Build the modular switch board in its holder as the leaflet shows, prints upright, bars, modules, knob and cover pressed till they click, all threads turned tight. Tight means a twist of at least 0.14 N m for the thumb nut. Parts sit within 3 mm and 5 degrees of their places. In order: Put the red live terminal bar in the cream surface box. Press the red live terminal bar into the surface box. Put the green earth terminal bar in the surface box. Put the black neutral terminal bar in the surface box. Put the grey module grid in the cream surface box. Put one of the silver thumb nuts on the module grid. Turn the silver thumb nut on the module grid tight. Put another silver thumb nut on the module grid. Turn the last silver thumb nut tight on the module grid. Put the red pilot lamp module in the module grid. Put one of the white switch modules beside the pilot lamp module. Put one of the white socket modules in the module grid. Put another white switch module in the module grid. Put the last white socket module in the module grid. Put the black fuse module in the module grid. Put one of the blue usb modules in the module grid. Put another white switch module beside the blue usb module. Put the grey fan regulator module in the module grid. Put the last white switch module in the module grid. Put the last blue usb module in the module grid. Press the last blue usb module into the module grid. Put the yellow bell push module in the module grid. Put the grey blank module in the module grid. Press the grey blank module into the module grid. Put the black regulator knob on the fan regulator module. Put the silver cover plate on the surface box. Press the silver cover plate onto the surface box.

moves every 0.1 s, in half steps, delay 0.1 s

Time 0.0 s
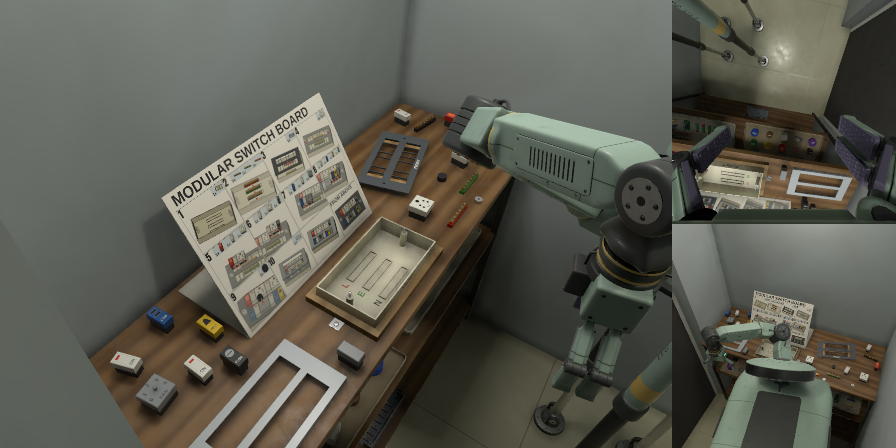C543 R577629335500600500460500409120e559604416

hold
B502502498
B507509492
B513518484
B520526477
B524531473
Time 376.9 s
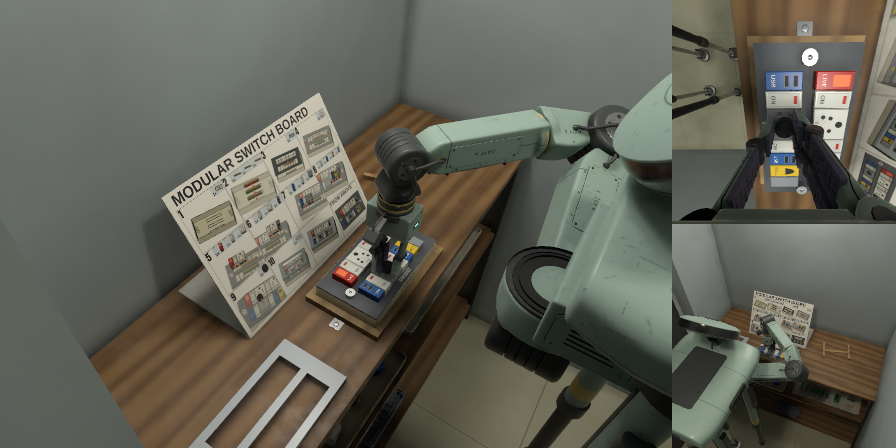C543 R528670406500600500418500558022e616614426

R500498500
R502490499
R499480498500500500494
R495470494
R479466473e470482508
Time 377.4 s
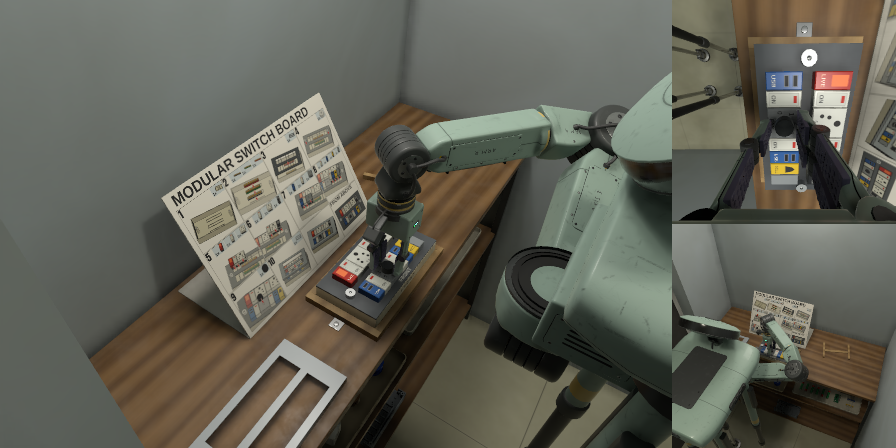C543 R528668406500600500418500558031e615613425

R461470449e436490526
R446484431e411488534
R439496423e392496537
R438500419e378508536
R437502417e373504524
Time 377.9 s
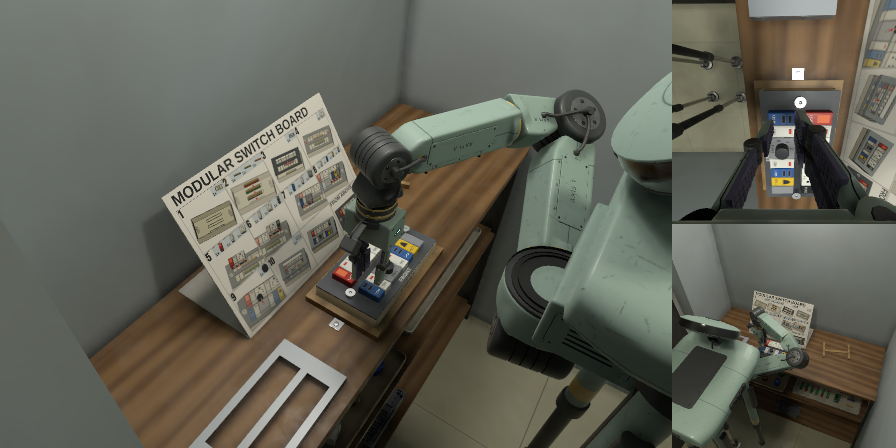C543 R515662389501600501418500558026e590611433

R437500417e371502513
R437500417e374498500
R437500417e372504492
R437500417498498501500e371510482
R437500420e383502471
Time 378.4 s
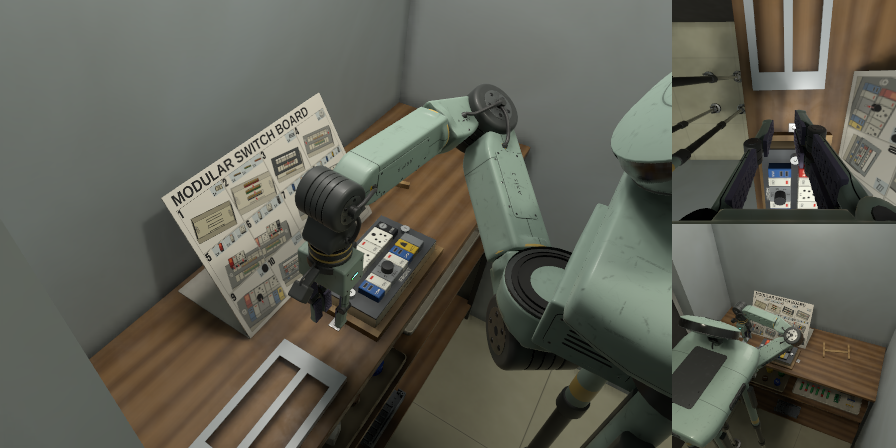C543 R498662367501600501418500557026e554611432

R435500419e382512464
R438500419500500503500e391510456
R439504420
R448518434
R461532452
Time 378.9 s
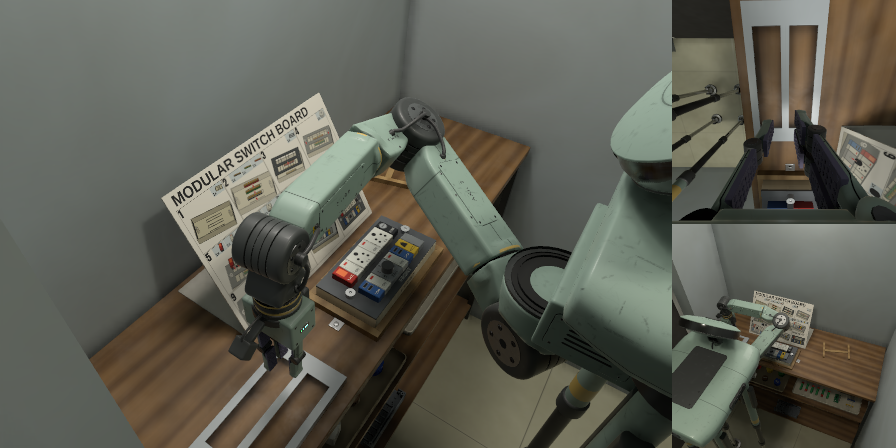C543 R481663345501600501418500557026e526611420

R477538473
R489534491
R499522498
hold
hold
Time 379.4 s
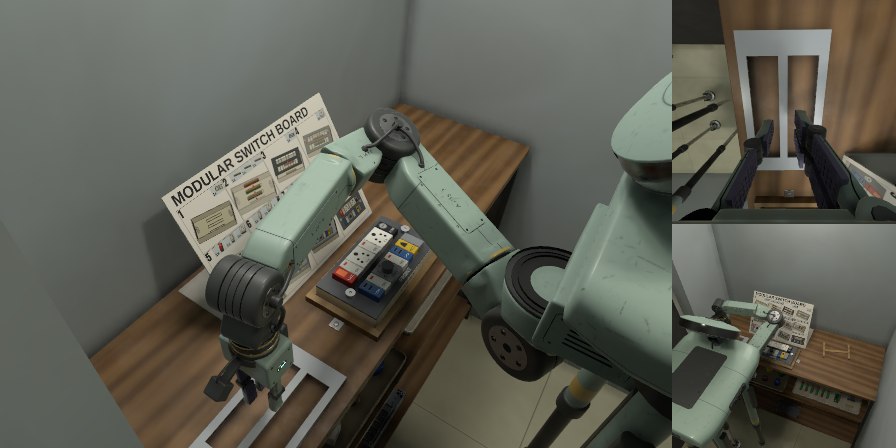C543 R477671339500600500418500557026e522613418

hold
R501514502
R501530502
R500542500500498500500
R499548498
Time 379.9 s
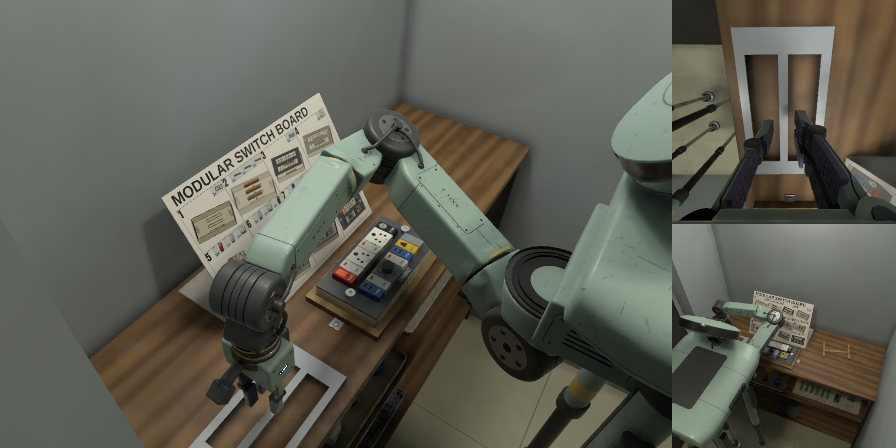C543 R477674340500600500418500557026e522614418

R500544500
R500532500
R500516500
hold
hold
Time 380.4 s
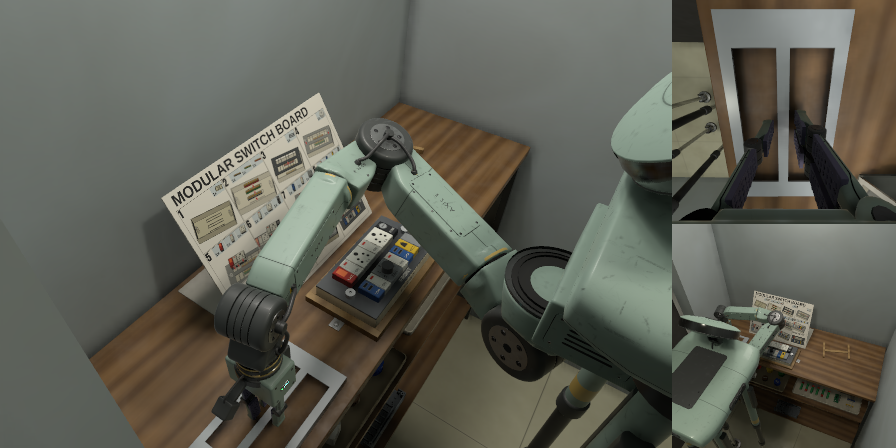C543 R477684339500600500417500556026e520618419

R500500500500500500474
hold
hold
hold
hold
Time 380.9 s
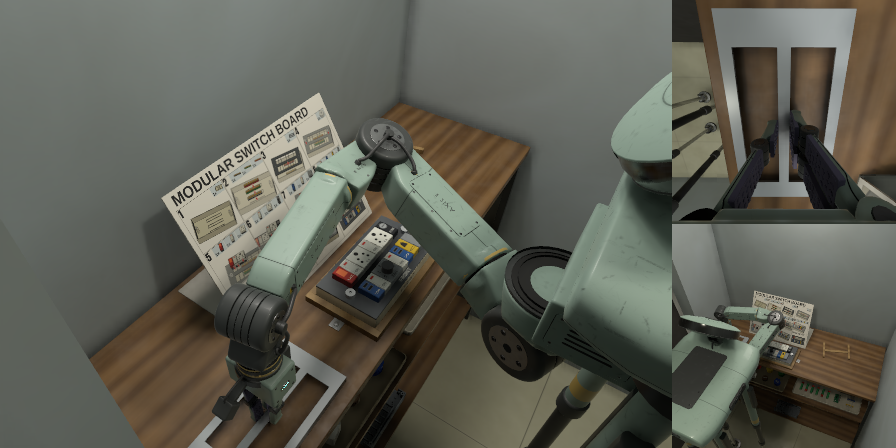C543 R477684340500600500417500556014e520618419

hold
hold
hold
R500482500
R500462500
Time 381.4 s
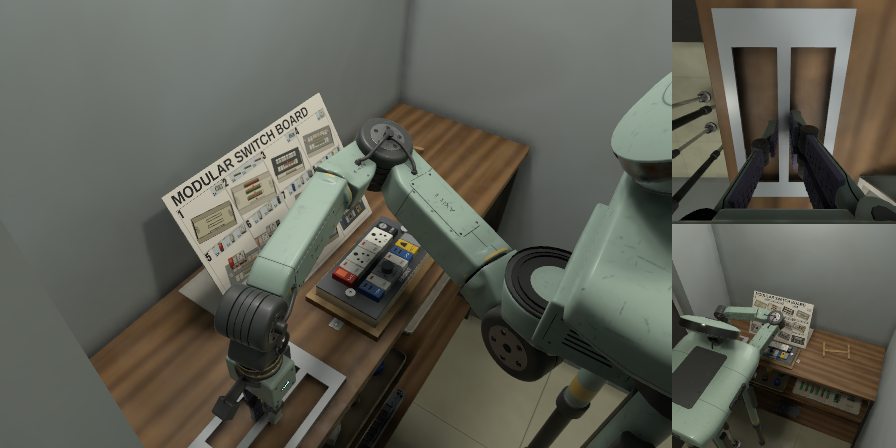C543 R477682339500600500417500556013e520618419

R501436502
R504418505
R515414524
R529426546
R543456568
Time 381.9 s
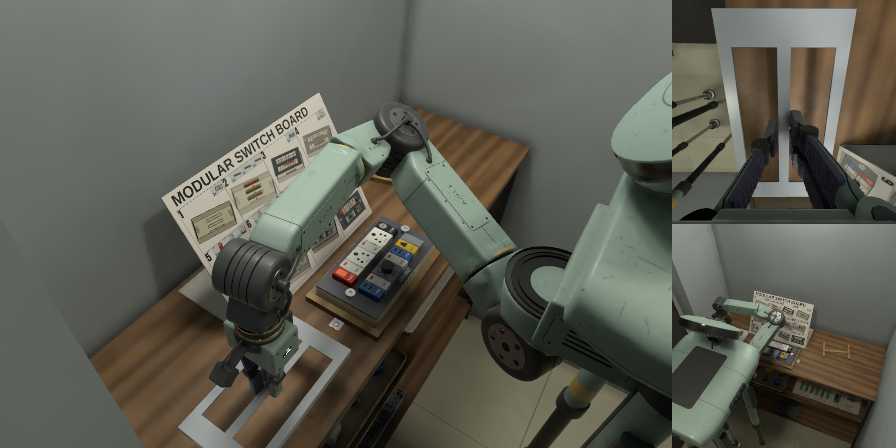C543 R480662345499600500417499556013e529610421

R552484582
R556498589
R557502591
R558502592
R557502591
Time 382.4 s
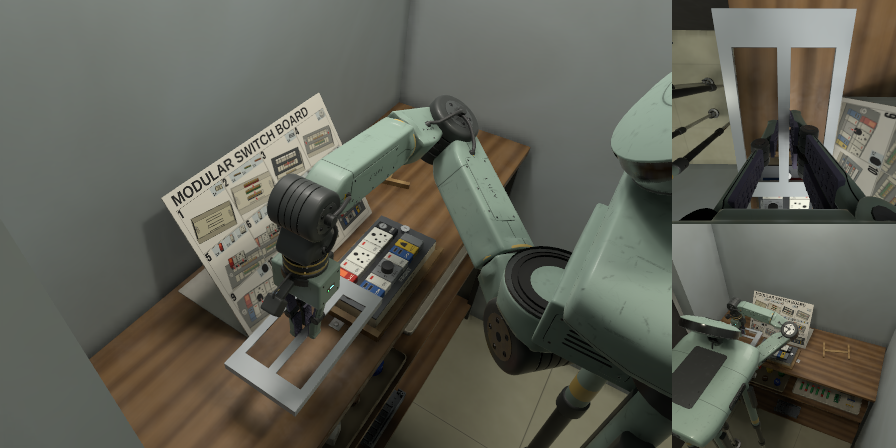C543 R495660368499600500417499556013e554616435

R557502591e616514522
R557502591e623504511
R560500591e628496498
R560500591e624502491
R556500589500502500500e616496479
